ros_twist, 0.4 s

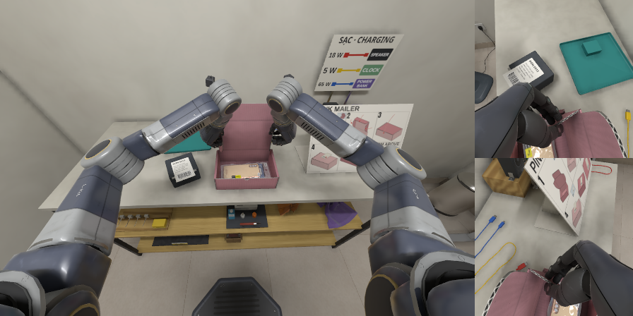R 609 -168 200, 51 36 -78, -6 -89 -45, 3, tips 15 36 124, 21 53 126, 4 54 126, -13 52 123, -27 49 110. L 610 49 200, 53 -34 -77, 8 -89 45, 3, tips 15 -37 124, 21 -54 126, 4 -56 126, -13 -53 123, -28 -51 109. Base. Camera 115 -4 590, 69 -3 -73, -4 -100 0

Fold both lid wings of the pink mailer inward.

right_twist: {linear: {x: 0.000, y: 0.002, z: 0.000}, angular: {x: 0.01, y: -0.01, z: -0.07}}
right_gripper: {position: 0.000}
right_thumb: {thumb_x: 0.000, thumb_y: 0.000, thumb_z: 0.000}
right_index: {index_x: 0.000, index_y: 0.000, index_z: 0.000}
right_middle: {middle_x: 0.001, middle_y: -0.003, middle_z: -0.002}
right_ring: {ring_x: 0.000, ring_y: 0.000, ring_z: 0.000}
right_little: {little_x: 0.000, little_y: 0.000, little_z: 0.000}
left_twist: {linear: {x: 0.000, y: 0.000, z: 0.000}, angular: {x: 0.00, y: 0.00, z: 0.00}}
left_gripper: {position: 0.000}
left_thumb: {thumb_x: 0.000, thumb_y: 0.000, thumb_z: 0.000}
left_index: {index_x: 0.000, index_y: 0.000, index_z: 0.000}
left_middle: {middle_x: 0.000, middle_y: 0.003, middle_z: -0.001}
left_ring: {ring_x: 0.000, ring_y: 0.000, ring_z: 0.000}
left_little: {little_x: 0.000, little_y: 0.000, little_z: 0.000}
cmd_vel: {linear: {x: 0.000, y: 0.000}, angular: {z: 0.000}}
